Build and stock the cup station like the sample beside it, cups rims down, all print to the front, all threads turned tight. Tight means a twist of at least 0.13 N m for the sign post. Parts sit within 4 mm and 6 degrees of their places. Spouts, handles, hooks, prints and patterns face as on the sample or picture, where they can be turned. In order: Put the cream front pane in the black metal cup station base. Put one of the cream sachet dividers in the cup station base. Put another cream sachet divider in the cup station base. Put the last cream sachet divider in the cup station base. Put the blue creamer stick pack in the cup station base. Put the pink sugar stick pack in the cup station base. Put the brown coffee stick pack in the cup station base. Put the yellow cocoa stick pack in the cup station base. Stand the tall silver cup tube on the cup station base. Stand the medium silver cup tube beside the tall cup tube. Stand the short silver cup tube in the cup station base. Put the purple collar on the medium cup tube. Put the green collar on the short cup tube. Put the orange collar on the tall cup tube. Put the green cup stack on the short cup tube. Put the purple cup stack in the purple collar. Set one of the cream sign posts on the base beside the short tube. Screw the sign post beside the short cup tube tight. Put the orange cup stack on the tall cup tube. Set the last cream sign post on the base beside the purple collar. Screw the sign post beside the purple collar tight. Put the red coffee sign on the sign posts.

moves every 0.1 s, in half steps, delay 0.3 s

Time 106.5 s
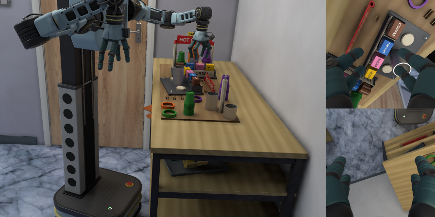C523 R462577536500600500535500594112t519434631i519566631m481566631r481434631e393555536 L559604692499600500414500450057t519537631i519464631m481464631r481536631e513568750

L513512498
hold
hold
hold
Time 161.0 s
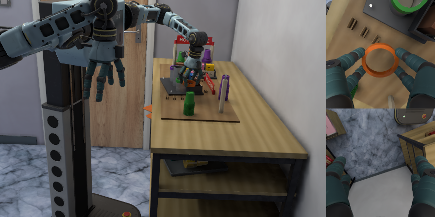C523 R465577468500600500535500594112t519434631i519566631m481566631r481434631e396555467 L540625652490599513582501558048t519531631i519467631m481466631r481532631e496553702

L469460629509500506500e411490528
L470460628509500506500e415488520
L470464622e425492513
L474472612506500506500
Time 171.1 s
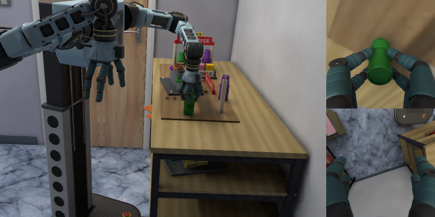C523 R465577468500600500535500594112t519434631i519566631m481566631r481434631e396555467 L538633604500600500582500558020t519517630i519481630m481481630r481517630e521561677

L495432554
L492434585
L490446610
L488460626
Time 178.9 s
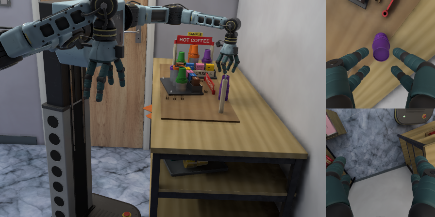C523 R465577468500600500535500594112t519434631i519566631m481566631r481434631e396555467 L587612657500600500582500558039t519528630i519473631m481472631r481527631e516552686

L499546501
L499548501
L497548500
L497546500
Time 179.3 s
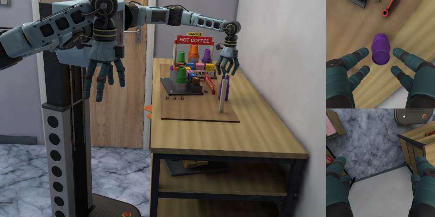C523 R465577468500600500535500594112t519434631i519566631m481566631r481434631e396555467 L587619657500600500582500558039t519528630i519473631m481472631r481527631e516554685

L499540501500500497500
L499526501
hold
L497504500
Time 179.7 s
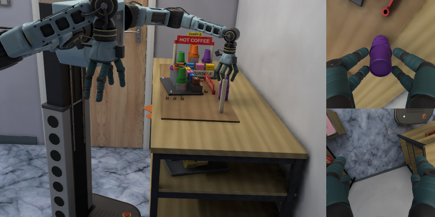C523 R465577468500600500535500594112t519434631i519566631m481566631r481434631e396555467 L587625657500600500582500558039t519528630i519473631m481472631r481527631e517556684

hold
hold
hold
Lt500496500i500505500m500504500r500496500
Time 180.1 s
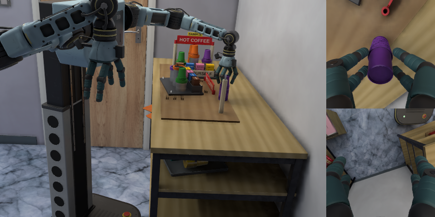C523 R465577468500600500535500594112t519434631i519566631m481566631r481434631e396555467 L587627657501600500582499558039t519528630i519473631m481472631r481527631e517557684

hold
Lm500504500r500496500
Lt500496500i500505500m500504500r500496500
Lm500504500r500496500
Lt500497500i500504500m500504500r500496500
Lt500497500i500502500m500504500r500496500
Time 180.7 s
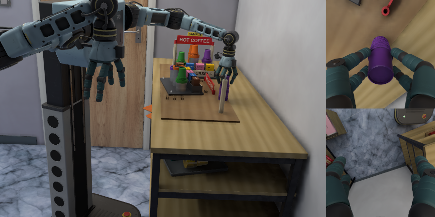C523 R465577468500600500535500594112t519434631i519566631m481566631r481434631e396555467 L587627657501600500582499558030t519524630i519477631m481476631r481523631e517557684

Lt500497500i500499500m500504500r500501500
Lt500501501i500501500m500501500r500499500
Lt500498499i500507498m500505498r500494498
Lt500495498i500513496m500510497r500488497
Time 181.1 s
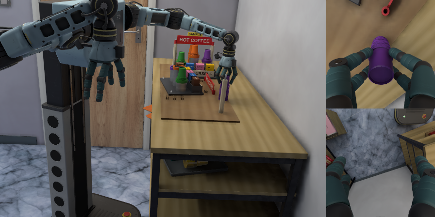C523 R465577468500600500535500594112t519434631i519566631m481566631r481434631e396555467 L587627657501600500582499558025t519520631i519479631m481480631r481521631e517557684

Lt500492497i500514495m500512496r500486496
Lr500488496
Li500512496
hold
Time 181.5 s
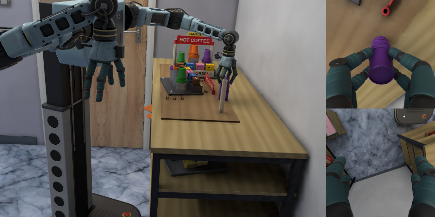C523 R465577468500600500535500594112t519434631i519566631m481566631r481434631e396555467 L587627657501600500582499558022t519520630i519481631m481482630r481519631e517557684

hold
L499482501
L494462503
L487432510
L478410520
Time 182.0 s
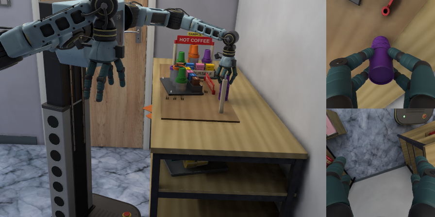C523 R465577468500600500535500594112t519434631i519566631m481566631r481434631e396555467 L587627657501600500582499558021t519519630i519482630m481482630r481518630e517557684

L459400539
L444402554
L427416571
L417432581
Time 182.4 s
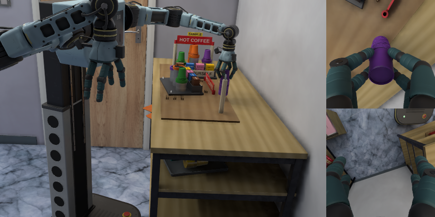C523 R465577468500600500535500594112t519434631i519566631m481566631r481434631e396555467 L584614659501600500582499558021t519519630i519482630m481482630r481518630e513553689

L409448590
L402458594500500503500
L399464597
L398468598
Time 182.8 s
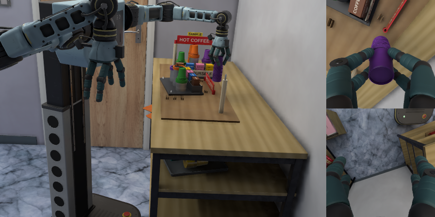C523 R465577468500600500535500594112t519434631i519566631m481566631r481434631e396555467 L574603670502600500582499558021t519519630i519482630m481482630r481518630e500550700

L398470598e393502535
L398470598e394506528
L398470598e394508519
L399472597e398508509
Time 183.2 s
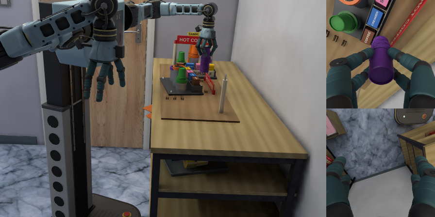C523 R465577468500600500535500594112t519434631i519566631m481566631r481434631e396555467 L558597686501600500582499558021t519519630i519482630m481482630r481518630e482549708

L399478597e401510504
L400490596e405500499
L410514586e414488491
L424540571
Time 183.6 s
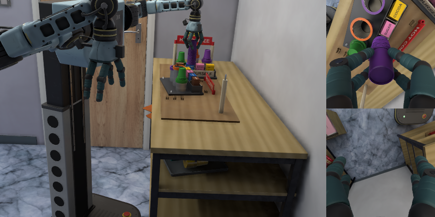C523 R465577468500600500535500594112t519434631i519566631m481566631r481434631e396555467 L542592702501600500582499558021t519519630i519482630m481482630r481518630e465551710

L451550547
L473548524
L489532509
hold
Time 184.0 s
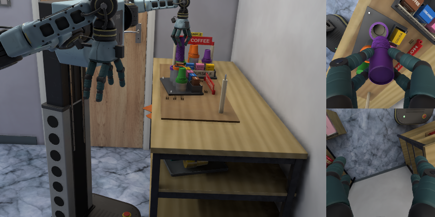C523 R465577468500600500535500594112t519434631i519566631m481566631r481434631e396555467 L528595716501600500582500558021t519519630i519482630m481482630r481518630e452549709

hold
hold
hold
L497506500499500499500
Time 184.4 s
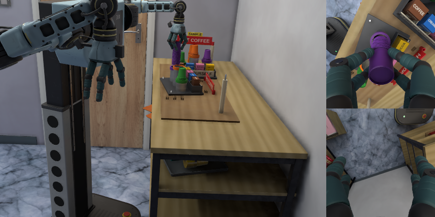C523 R465577468500600500535500594112t519434631i519566631m481566631r481434631e396555467 L526600718500600500582500558021t519519630i519482630m481482630r481518630e450549709

L497512500
L497518500
L497518500
L499520499
L499526499
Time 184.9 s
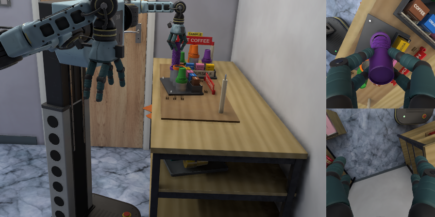C523 R465577468500600500535500594112t519434631i519566631m481566631r481434631e396555467 L526602718501600499582500558021t519519630i519482630m481482630r481518630e450550709

L499544499e499508501
Re500500500 L499560499e500512500
L499572499
L497572500
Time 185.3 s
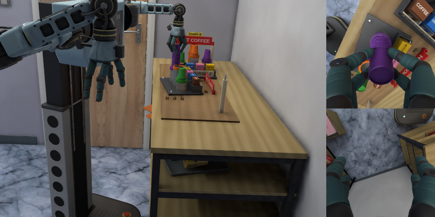C523 R465577468500600500535500594112t519434631i519566631m481566631r481434631e396555467 L526606718501600499582500558021t519519630i519482630m481482630r481518630e450550709

L499558501
L497538500
L499518499
L499508499
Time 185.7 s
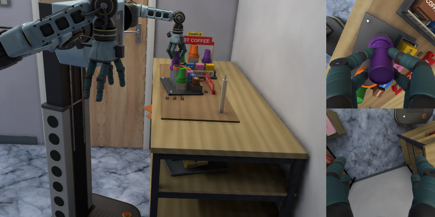C523 R465577468500600500535500594112t519434631i519566631m481566631r481434631e396555467 L526618718500600499582500558021t519519630i519482630m481482630r481518630e451551709

hold
hold
hold
Lt499497499i500506498m500505498r500494498
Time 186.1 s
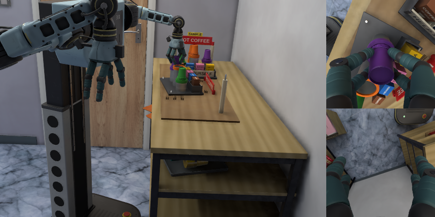C523 R465577468500600500535500594112t519434631i519566631m481566631r481434631e396555467 L526621718501600499582500558021t519519630i519482630m481482630r481518630e451551709

Lt500501500i500501500m500499500r500501500
Lt500502500i500498500m500498500r500502500
Lt500504500i500496500m500496500r500504500
Lt500506500i500493500m500493500r500507500
Lt499507500i500492500m500492500r500507500
Lt499503501i500495501m500495501
hold
L499488499
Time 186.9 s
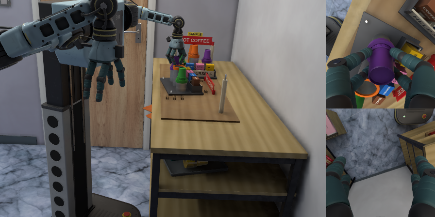C523 R465577468500600500535500594112t519434631i519566631m481566631r481434631e396555467 L526621718501600499582500558035t519526630i519475631m481475630r481525631e451551709

L499472499
L501444496499498499500e493500499
L506416489e497496500
L515396470500496500500t500501500e509496503
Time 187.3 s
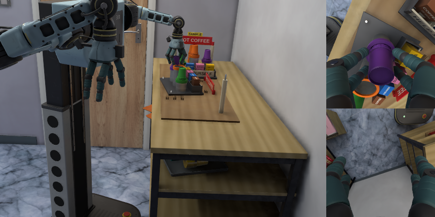C523 R465577468500600500535500594112t519434631i519566631m481566631r481434631e396555467 L526619717501600500582500558038t518527631i519472632m481473631r481528631e451551709

L525392449500494500500e520494505
L539404423500490500500
L550422403499488501500
L558444389499486501500
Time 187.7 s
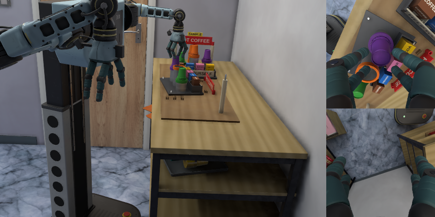C523 R465577468500600500535500594112t519434631i519566631m481566631r481434631e396555467 L527607715501600499581499559038t518527631i519472632m481473631r481528631e451550709

L564464378499484501500
L565480374500482500500
L567492369500482500500
L565500368500484500500
